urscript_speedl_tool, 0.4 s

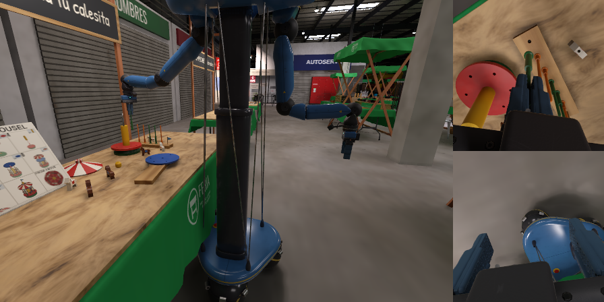R 619 317 1030, 0 100 0, -38 0 -92, 94. L -684 168 1501, 0 100 0, 78 1 63, 6. Base. Camera 1168, 0 28 96, 100 -1 0

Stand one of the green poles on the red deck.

speedl(in_tool([0.000, 0.000, -0.009, 0.00, 0.00, 0.00]), a=5) # right
rq_move(0) # right
speedl(in_tool([0.000, 0.000, -0.010, 0.00, 0.00, 0.00]), a=5) # left
rq_move(255) # left
set_base([0.000, 0.000, 0.000])
